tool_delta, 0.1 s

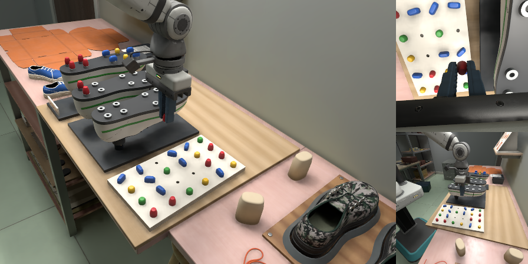R -39 400 608, 0 100 -1, -64 1 77, 14. Camera 558, 5 59 81, 100 -9 0

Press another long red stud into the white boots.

R513547479499500500486
